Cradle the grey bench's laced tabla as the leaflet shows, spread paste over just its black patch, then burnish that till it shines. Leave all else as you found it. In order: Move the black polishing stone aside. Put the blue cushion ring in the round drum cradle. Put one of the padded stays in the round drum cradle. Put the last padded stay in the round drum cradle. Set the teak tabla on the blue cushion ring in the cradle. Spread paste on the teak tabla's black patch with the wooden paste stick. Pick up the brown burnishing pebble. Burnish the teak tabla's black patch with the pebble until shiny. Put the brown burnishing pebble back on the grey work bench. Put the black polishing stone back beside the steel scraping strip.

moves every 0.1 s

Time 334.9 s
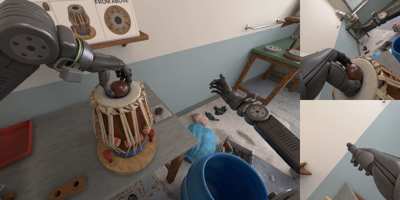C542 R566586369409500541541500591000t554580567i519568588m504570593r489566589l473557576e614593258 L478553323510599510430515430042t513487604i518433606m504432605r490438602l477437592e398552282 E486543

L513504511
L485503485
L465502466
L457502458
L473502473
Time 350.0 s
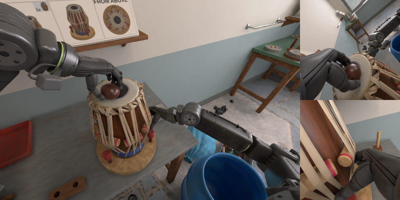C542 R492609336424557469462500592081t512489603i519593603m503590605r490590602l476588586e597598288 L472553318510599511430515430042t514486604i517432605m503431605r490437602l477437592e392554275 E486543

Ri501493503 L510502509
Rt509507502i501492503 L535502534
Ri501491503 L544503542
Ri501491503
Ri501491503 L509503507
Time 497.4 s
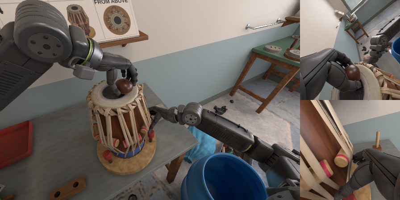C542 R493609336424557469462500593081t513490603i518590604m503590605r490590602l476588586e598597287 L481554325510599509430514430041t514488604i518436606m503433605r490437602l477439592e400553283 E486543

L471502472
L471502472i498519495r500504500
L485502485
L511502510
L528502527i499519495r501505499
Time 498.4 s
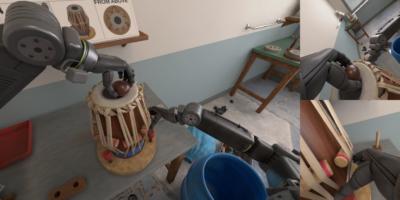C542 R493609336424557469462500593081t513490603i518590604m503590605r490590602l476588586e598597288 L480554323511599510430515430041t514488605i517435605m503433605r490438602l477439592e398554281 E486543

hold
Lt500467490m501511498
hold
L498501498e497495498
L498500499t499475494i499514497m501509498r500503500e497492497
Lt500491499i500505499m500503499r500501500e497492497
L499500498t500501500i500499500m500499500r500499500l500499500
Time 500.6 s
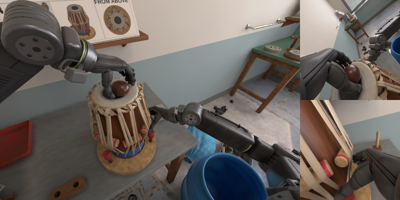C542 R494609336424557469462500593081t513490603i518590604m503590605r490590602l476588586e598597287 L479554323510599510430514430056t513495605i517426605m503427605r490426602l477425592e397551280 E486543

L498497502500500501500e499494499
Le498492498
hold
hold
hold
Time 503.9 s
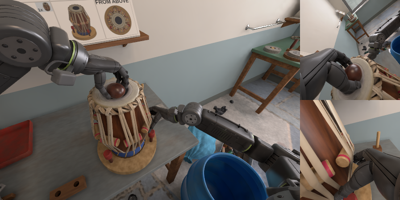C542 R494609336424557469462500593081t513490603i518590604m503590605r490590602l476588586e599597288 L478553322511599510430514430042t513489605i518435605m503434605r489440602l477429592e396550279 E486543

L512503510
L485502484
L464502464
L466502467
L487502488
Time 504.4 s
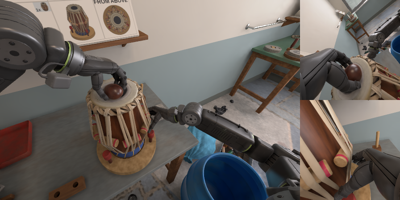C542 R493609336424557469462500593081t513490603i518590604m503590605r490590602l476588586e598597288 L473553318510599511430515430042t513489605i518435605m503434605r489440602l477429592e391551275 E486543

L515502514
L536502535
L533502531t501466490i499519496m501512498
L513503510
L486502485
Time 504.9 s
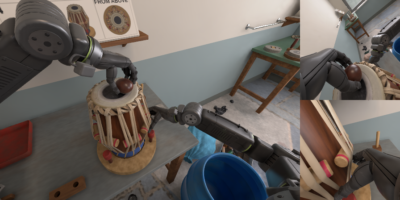C542 R493609336424557469462500593081t513490603i518590604m503590605r490590602l476588586e598597287 L481553326510599510430513430042t513489604i518435605m503434605r489440602l477429592e399549282 E486543

L465502465
L466502467
L486502486
L512502512
L533502533
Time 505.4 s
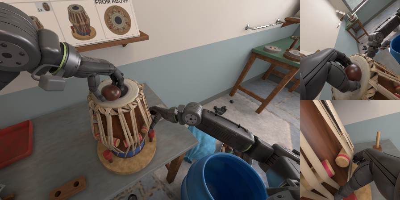C542 R494609336424557469462500593081t513490603i518590604m503590605r490590602l476588586e599597288 L474553319510599511430515430042t512489604i518434605m503433606r489440602l477429592e393551276 E486543

L533502531
L516503513
L490502488
L468502468
L467502467
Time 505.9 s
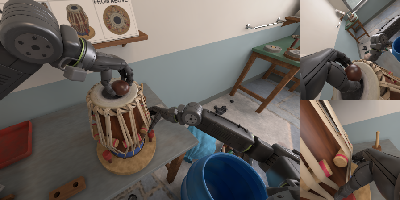C542 R493609336424557469462500593081t513490603i518590604m503590605r490590602l476588586e598597287 L477553322510599510430514430042t512489604i518434605m503433606r489440602l477429592e395551278 E486543

L482502483
L507502507
L529502529
L533503531
L520503518
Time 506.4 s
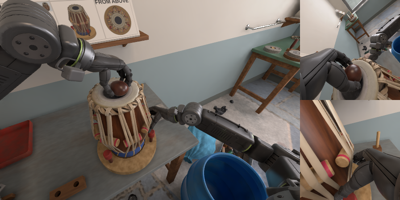C542 R494609336424557469462500593081t513490603i518590604m503590605r490590602l476588586e598597288 L479553324510599510430514430042t512489604i518435605m503434606r489440602l477429592e398551281 E486543

L496502494
L473502473
L468502468t503467491r501503500
hold
L500502499
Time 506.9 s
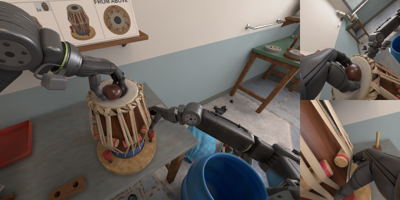C542 R494609336424557469462500593081t513490603i518590604m503590605r490590602l476588586e598597288 L473553318510599511430515430042t512489604i518435605m503433606r489440602l477429592e392552275 E486543

L523502523
L532502531
L526503524
L505503503
L479502479
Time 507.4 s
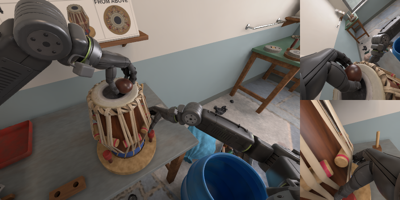C542 R493609336424557469462500593081t513490603i518590604m503590605r490590602l476588586e598597288 L481553326510599510430514430042t513489604i518435605m503434606r490440602l477429592e399551282 E486543

L468502468
L470502470t503467490i499520495r501504499
L490502490
L516502516
L531503531
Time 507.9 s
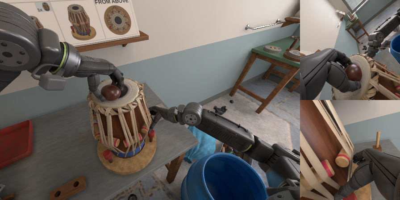C542 R494609336424557469462500593081t513490603i518590604m503590605r490590602l476588586e599597288 L474553319510599511430515430042t514489604i518435605m503434606r490441602l477429592e394552277 E486543

L533503532
L515502513
L488502487
L468502469
L462502462
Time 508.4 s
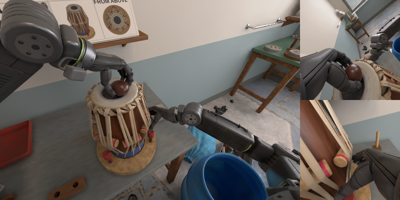C542 R493609336424557469462500593081t513490603i518590604m503590605r490590602l476588586e598597287 L477553322510599510430514430042t514489604i518435605m503434606r490441602l477429592e395552279 E486543

L478502478
L507502506
L531502530
L543502542
L529502526
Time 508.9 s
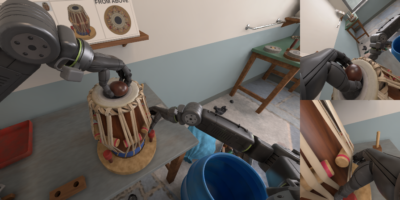C542 R494609336424557469462500593081t513490603i518590604m503590605r490590602l476588586e598597288 L479553325510599510430514430042t514489604i518435605m503434606r490441602l477429592e399552282 E486543

L498502496
L469502468
L452502454
L465502466
L496502496t500467491m500512497
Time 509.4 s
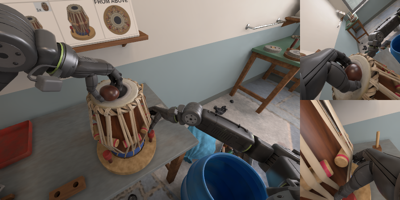C542 R494609336424557469462500593081t513490603i518590604m503590605r490590602l476588586e598597288 L471553317510599511430515430042t514489604i518435605m503434606r490441602l477429592e391554274 E486543

L518502517
L520502518
hold
hold
L501502500
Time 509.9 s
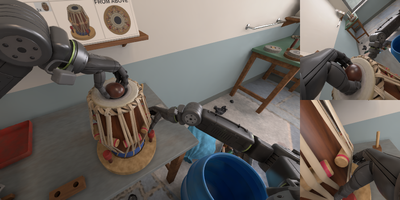C542 R493609336424557469462500593081t513490603i518590604m503590605r490590602l476588586e598597288 L475553321510599510430514430042t513490604i518435605m503435605r490441602l477429592e395553278 E486543

hold
L510502509
L526502524
L527502525500501500500
L512503509
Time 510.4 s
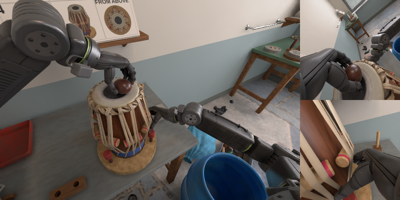C542 R494609336424557469462500593081t513490603i518590604m503590605r490590602l476588586e599597288 L480553326510599510430514430042t513490604i518435605m503435605r490441602l477429592e401552284 E486543

L486502485
L465502465
L465502465
L480503480
L505503505499500500500
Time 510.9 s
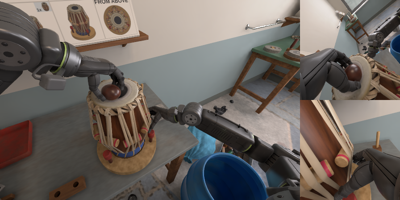C542 R494609336424557469462500593081t513490603i518590604m503590605r490590602l476588586e598597288 L473553318510599511430515430042t513489604i518435605m502434605r490440602l477429592e393554276 E486543

L528502528
L534503533
L526503524
L504503502
L479502478
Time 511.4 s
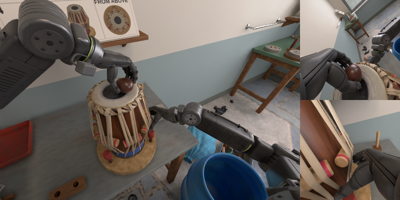C542 R493609336424557469462500593081t513490603i518590604m503590605r490590602l476588586e598597288 L481553327510599510430514430042t513490604i518435605m503435605r490441602l477429592e401552283 E486543

L467503467
L467503468
L486502486
L513502513
L532503532
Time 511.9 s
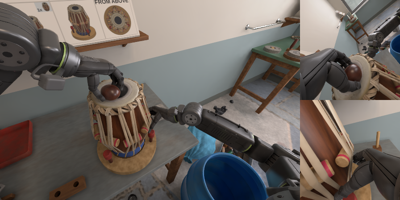C542 R494609336424557469462500593081t513490603i518590604m503590605r490590602l476588586e599597288 L474553320511599511430515430042t513490604i518435605m502435605r490440602l477429592e394554278 E486543

L539503538
L523503521
L494503493
L468502468
L453502454
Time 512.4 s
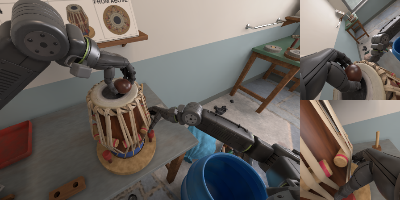C542 R493609336424557469462500593081t513490603i518590604m503590605r490590602l476588586e598597287 L478553324510599510430514430042t513489604i518435605m502434605r490440602l477429592e398554281 E486543

L467502467
L499502498
L530502528
L546503545
L537503534
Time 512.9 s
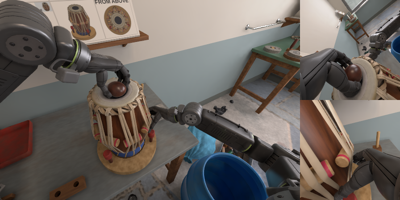C542 R494609336424557469462500593081t513490603i518590604m503590605r490590602l476588586e598597288 L478553325510599510430514430042t513490604i518435605m502435605r490440602l477429592e398553281 E486543

L510502507
L481502480
L461502462
L463503465
L482502482
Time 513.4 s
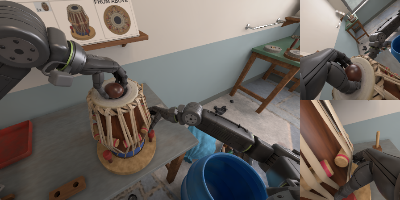C542 R494609336424557469462500593081t513490603i518590604m503590605r490590602l476588586e598597288 L473553319510599511430515430042t513489604i518435605m502434605r490440602l477429592e394554277 E486543

L508502507
L529503528
L535503533t503465490i498518496m502511497r500503499
L527503525
L506503504
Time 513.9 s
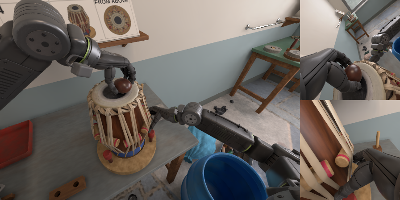C542 R493609336424557469462500593081t513490603i518590604m503590605r490590602l476588586e598597288 L481553327510599510430514430042t513490604i517436605m503435605r490441602l477429592e401553283 E486543

L481502481
L466502467
L463502464t501467491i500520496m501513497r500503500
L481503481
L510502509
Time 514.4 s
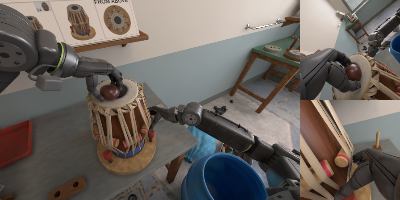C542 R494609336424557469462500593081t513490603i518590604m503590605r490590602l476588586e598597288 L472553318511599511430515430042t513489604i518434605m503434605r489440602l477429592e392555275 E486543

L533502532
L545503544
L531503529
L500503498
L470502470
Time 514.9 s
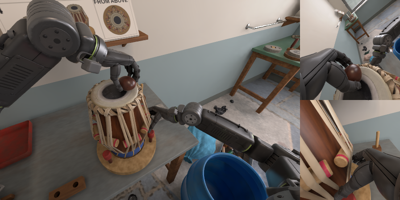C542 R493609336424557469462500593081t513490603i518590604m503590605r490590602l476588586e598597287 L482553328510599510430514430042t513489604i519435605m503434605r489440602l477429592e402553284 E486543

L453502454
L462503463
L490503489
L519502518
L538502537
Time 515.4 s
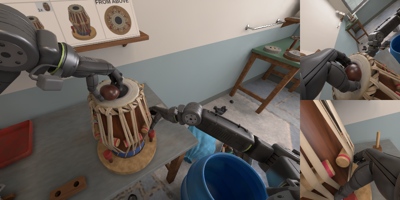C542 R494609336424557469462500593081t513490603i518590604m503590605r490590602l476588586e599597288 L473553320511599511430515430042t513489605i519435605m504434605r489440602l477429592e394555277 E486543

L537503535t503466490i498519495r501504499
L521503518
L496503494
L472502473
L464502465
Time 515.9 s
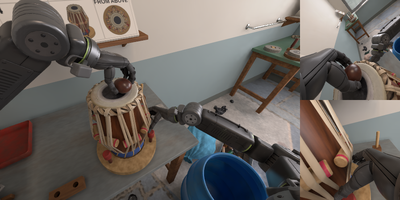C542 R493609336424557469462500593081t513490603i518590604m503590605r490590602l476588586e598597287 L478553325510599510430514430042t514489604i518435605m503434605r490440602l477429592e398554281 E486543

L468502469
L490503490
L516502516
L535502533
L541503540
